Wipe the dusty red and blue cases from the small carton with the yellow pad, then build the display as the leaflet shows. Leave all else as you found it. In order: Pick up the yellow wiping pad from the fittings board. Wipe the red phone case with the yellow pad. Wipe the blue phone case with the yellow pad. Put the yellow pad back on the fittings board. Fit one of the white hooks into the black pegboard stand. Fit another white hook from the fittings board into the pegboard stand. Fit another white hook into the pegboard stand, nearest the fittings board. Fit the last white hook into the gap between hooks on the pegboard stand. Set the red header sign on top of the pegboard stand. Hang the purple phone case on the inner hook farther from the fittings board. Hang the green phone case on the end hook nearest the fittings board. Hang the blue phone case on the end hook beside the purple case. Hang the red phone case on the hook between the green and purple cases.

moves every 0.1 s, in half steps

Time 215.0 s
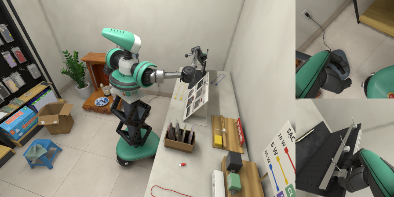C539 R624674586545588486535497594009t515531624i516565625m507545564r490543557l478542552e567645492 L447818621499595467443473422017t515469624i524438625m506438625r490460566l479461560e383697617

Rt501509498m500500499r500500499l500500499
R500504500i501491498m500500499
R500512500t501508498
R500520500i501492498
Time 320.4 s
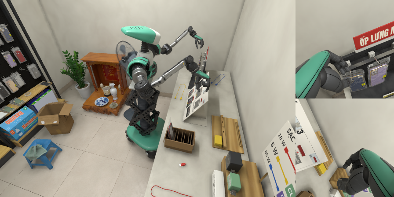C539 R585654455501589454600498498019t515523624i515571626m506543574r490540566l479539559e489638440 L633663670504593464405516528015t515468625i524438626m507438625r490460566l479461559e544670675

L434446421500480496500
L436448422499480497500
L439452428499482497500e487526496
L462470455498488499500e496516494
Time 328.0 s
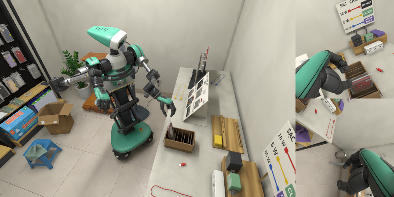C539 R427654412471589464576498435019t515523624i515571626m506543574r490540566l479539559e344638462 L527679426517589459408530527022t515472625i524434626m507434625r490460566l479461560e504671534

L509546494
L511558495
L512554497
L508534498
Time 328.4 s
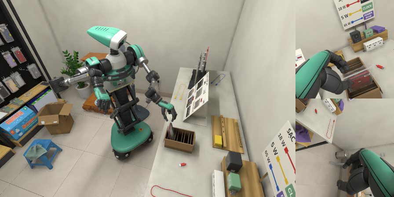C539 R427654412471589464576498435019t515523624i515571626m506543574r490540566l479539559e344638462 L529689425517590459408529527022t515472625i524434626m507434625r490460566l479461560e503674535

hold
L500500500
Lt500496500i500503500m500502500
Lt500493500i500505500m500505500
Li500506500
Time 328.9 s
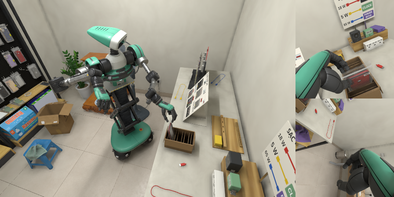C539 R427654412471589464576498435019t515523624i515571626m506543574r490540566l479539559e344638462 L529691425517590459408530527017t515469625i524437626m507436625r490460566l479461560e503675535

Lt500494500i500506500m500505500
Lt500495500i500506500m500505500
Lt500495500i500506500m500505500
Lt500495500i500506500m500505500
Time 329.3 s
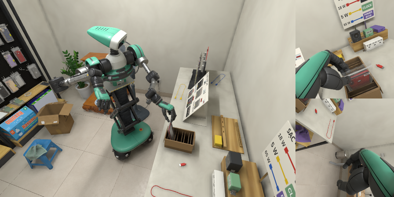C539 R427654412471589464576498435019t515523624i515571626m506543574r490540566l479539559e344638462 L529691425517590459408530527005t515463625i524443626m507442625r490460566l479461560e503675535

Lt500495500i500505500m500505500
Lt500498499i500502499m500505500
Lt501493498i499504498m499501499l500500499
Lt501488495i498506497m499503497r500500497l500500498
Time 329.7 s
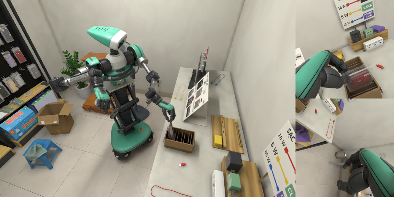C539 R427654412471589464576498435019t515523624i515571626m506543574r490540566l479539559e344638462 L529691425517590459408530526000t515461625i524447626m507447626r490460566l479461560e503675535

Lt502484494i498507497m499504497l501500497
Lr500500497
Lt501487495i498508497r500500497l501499497
Lr500500497
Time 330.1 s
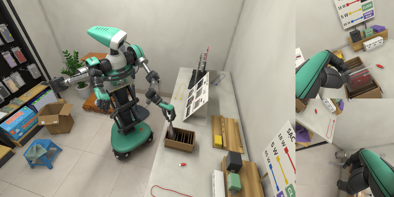C539 R427654412471589464576498435019t515523624i515571626m506543574r490540566l479539559e344638462 L529691425517590459408529526000t515459624i524447626m506446625r490460562l479461556e503675535

Lr500500497l500500498
Lr500500497l500500498
hold
Lr500499498l500499498
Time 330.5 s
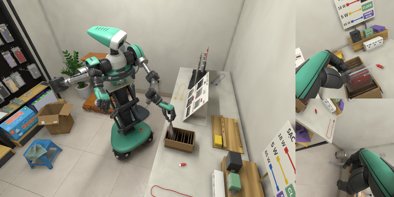C539 R427654412471589464576498435019t515523624i515571626m506543574r490540566l479539559e344638462 L529691425517590459408529526000t515459624i524447626m506446625r490460559l479460554e503675535

hold
L498498500
Lr499499499l500499499
hold
L500498502
Lr500499499
L499478502
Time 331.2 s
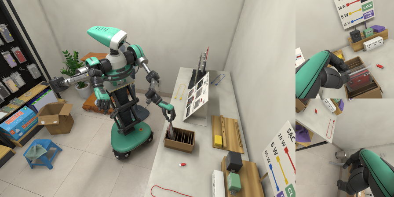C539 R427654412471589464576498435019t515523624i515571626m506543574r490540566l479539559e344638462 L529691425517590459408529526000t515459624i524447626m506446625r490458556l478459551e503675535

L494436501e511468495
L488398503e518444489
L489386505e513440487
L489390507e505446486
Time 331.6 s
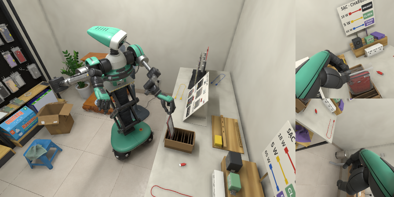C539 R427654412471589464576498435019t515523624i515571626m506543574r490540566l479539559e344638462 L527671426517589459408530526000t514459624i524447625m506446625r490458556l478459551e505666533

L493392512e505446488
L507410531e527458510
L532452564500500502500e557494542
L551488593e574526567
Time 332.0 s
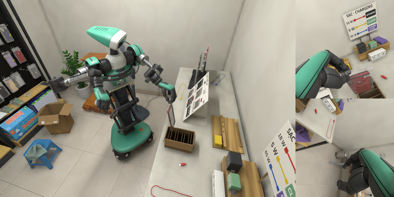C539 R427654412472589464576498435019t515523624i515571626m506543574r490540566l479539559e344638462 L529656432517590459408529527000t514459624i524447625m506446625r490458556l478459551e511659536

L558500603501502504500
L558500603
L553502602
L550504603500500502500
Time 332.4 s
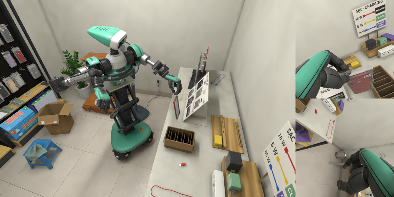C539 R427654412471589464576498435019t515523624i515571626m506543574r490540566l479539559e344638462 L542656456515590458408528527000t514459624i524447625m506446625r490458556l478459551e524667552

L550504603501500504500e544524588
L548508606e541518593
L548508608503500503500
L547508608
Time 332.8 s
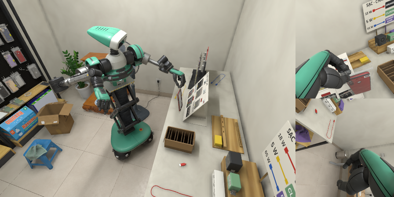C539 R427654412471589464576498435019t515523624i515571626m506543574r490540566l479539559e344638462 L552657478513590459408526528000t514459624i524447625m506446625r490458556l478459551e533671571

L544506607
L544508605501500504500
L544508607
L544508607503502503500
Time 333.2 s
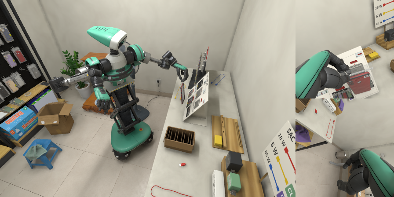C539 R427654412472589464576498435019t515523624i515571626m506543574r490540566l479539559e344638462 L561659500511591459407524528000t514459624i524447625m506446625r490458556l478459551e536674593

L544508607
L542508607e481484620
L538508606501500504500m500506497r500499499e473484611
L533506605e463508587
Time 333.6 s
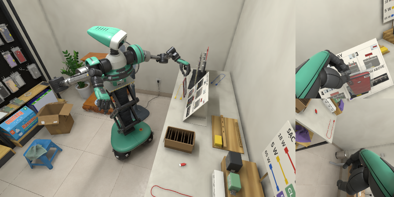C539 R427654412472589464576498435019t515523624i515571626m506543574r490540566l479539559e344638462 L569661520510591460407523529000t514459624i524447625m506446625r490458556l478459551e532671618

L533504605e456540558
L532506609502500501500
L533508611503500503500
L531510614
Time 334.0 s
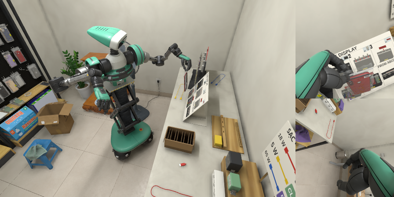C539 R427654412472589464576498435019t515523624i515571626m506543574r490540566l479539559e344638462 L576662545508591460407521530000t514459624i524447625m507446625r490457556l478459551e523681627

L530510614503500503500
L529510612
L529508612503500503500
L529510612
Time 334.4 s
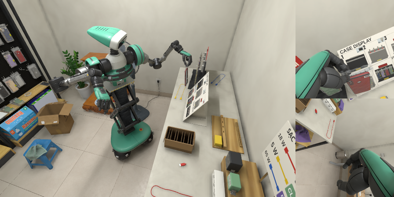C539 R427654412472589464576498435019t515523624i515571626m506543574r490540566l479539559e344638462 L582664569507592461407520531000t514459624i524447625m507446625r490457556l478459551e515690629

L529510610501500504500
L531510610
L534508609501500504500
L538510606
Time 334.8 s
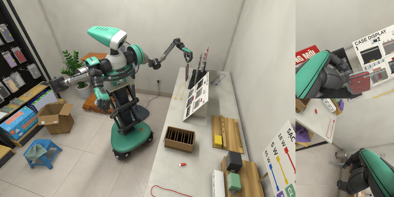C539 R427654412472589464576498435019t515523624i515571626m506543574r490540566l479539559e344638462 L589666592505592461407518531000t514459624i524447625m507446625r490457556l478459551e512691630

L543512603502500501500
L552514598502500501500t503487496
L561516592502500501500
L568518586502500501500
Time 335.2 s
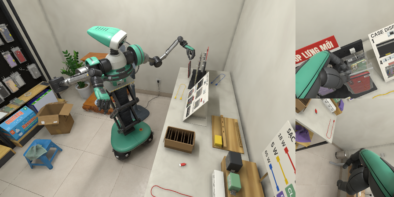C539 R427654412472589464576498435019t515523624i515571626m506543574r490540566l479539559e344638462 L601669612503592462406516531000t515459625i524447625m507446625r490457556l478459551e515686633

L573520583502500501500
L576522568500500502500
L576528543
L564528520
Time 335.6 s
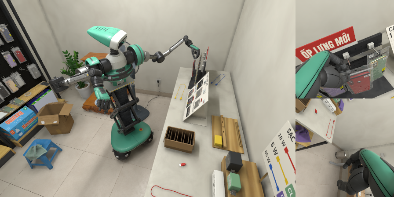C539 R427654412471589464576498435019t515523624i515571626m506543574r490540566l479539559e344638462 L616674624501592461406515532000t515459625i524447625m507446625r490457556l478459551e522674634

L540518505
L520508497
hold
hold
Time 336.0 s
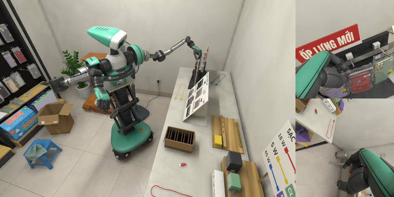C539 R427654412471589464576498435019t515523624i515571626m506543574r490540566l479539559e344638462 L620676624502592462406515532000t515459625i524447625m507446625r490457556l478459551e524670634

hold
hold
hold
L505504497
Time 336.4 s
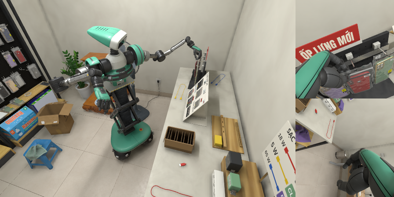C539 R427654412471589464576498435019t515523624i515571626m506543574r490540566l479539559e344638462 L620676624502592462406515531000t515459625i524447625m507446625r490457556l478459551e524670634

L511510493501502498500
L517510492
L517510492
L517510494
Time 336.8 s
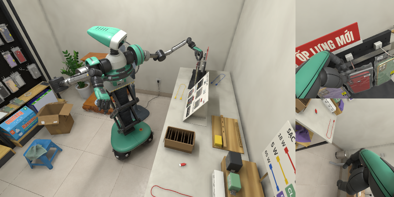C539 R427654412471589464576498435019t515523624i515571626m506543574r490540566l479539559e344638462 L624679622503593463407516532000t515459625i524447625m507446625r490457556l478459551e525669633

L517510494
L519506493
L517506494
L509504496
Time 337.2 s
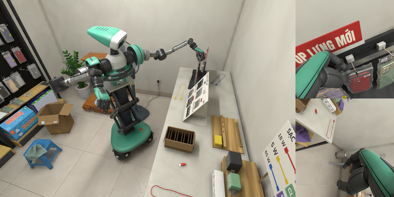C539 R427654412471589464576498435019t515523624i515571626m506543574r490540566l479539559e344638462 L627680621503593463407516532000t515459625i524447625m507446625r490457556l478459551e527666632

hold
hold
hold
hold
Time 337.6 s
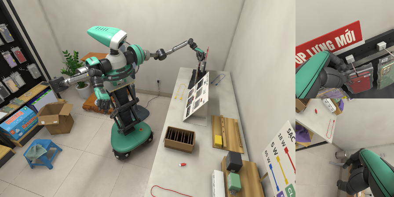C539 R427654412471589464576498435019t515523624i515571626m506543574r490540566l479539559e344638462 L627680621503593463407516532000t515459625i524447625m507446625r490457556l478459551e527666632

hold
Lt501491497i499505498m499504498
Lt500497499i500502499m500501499
Lt500501500i500499500m500499500
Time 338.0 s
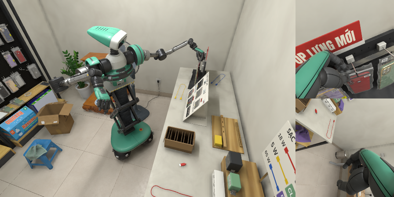C539 R427654412471589464576498435019t515523624i515571626m506543574r490540566l479539559e344638462 L627680621503593463407516532000t515459625i524447626m507445625r490457556l478459551e527666632

Lt500501500i500499500m500499500
Lt500502500i500498500m500498500
Lt500502500i500497500m500498500
Lt500507500i499494500m500494500r500501502l500501502
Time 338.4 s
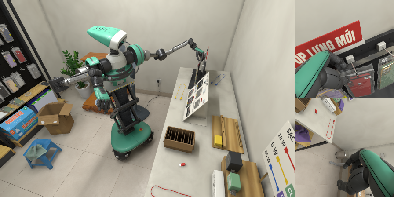C539 R427654412471589464576498435019t515523624i515571626m506543574r490540566l479539559e344638462 L627680621503593463407516532003t514462625i524445626m507443625r490457556l478459551e527666632

Li499494500r500502504
Lm500497500r500501503l501502505
Lr500501506l501501503
hold
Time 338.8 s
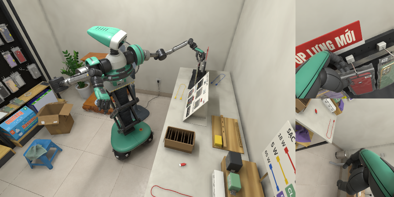C539 R427654412471589464576498435019t515523624i515571626m506543574r490540566l479539559e344638462 L627680621503593463407516532014t514468625i523439626m507438625r490459562l479460556e527666632

Lr500500504l500500502
L500492500r500500502
L496468501r500500502l500500502
L489446505l500500502
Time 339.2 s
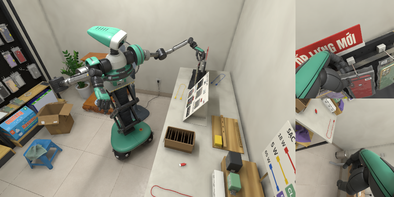C539 R427654412471589464576498435019t515523624i515571626m506543574r490540566l479539559e344638462 L627678621503593463407516532014t514468625i523439626m507438625r490459565l478461558e527665632

L472442511500502500500r500500501
L455452519t501502500i500497500m500498500
L448462539t501508500i500492500m500492500l501500501
L450464559t500513500i500487500m500487500
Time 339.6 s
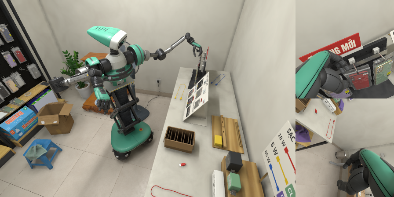C539 R427654412471589464576498435019t515523624i515571626m506543574r490540566l479539559e344638462 L618667627503593463407516533024t515473625i523433626m507433625r490459566l479461559e525666634

L452464573t500517500i500484500m500484500
L453466579t500514500i500486500m500486500
L454464581
L458468572500500502500
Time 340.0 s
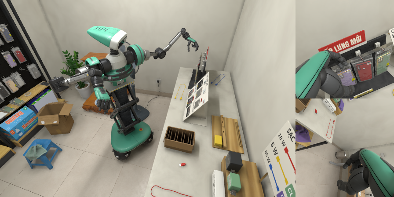C539 R427654412471589464576498435019t515523624i515571626m506543574r490540566l479539559e344638462 L610660642503593462407517533054t515488625i524418626m507418625r490459566l479461560e524664637

L473480543
hold
L500500502
hold
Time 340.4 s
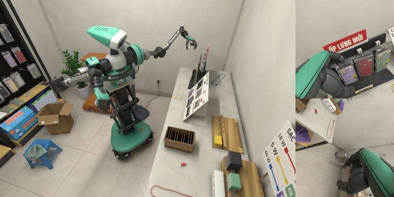C539 R427654412471589464576498435019t515523624i515571626m506543574r490540566l479539559e344638462 L606658647503593462407516533057t515489625i524417626m507417625r490459566l479461560e524661638

L500500500500500500500
hold
hold
hold
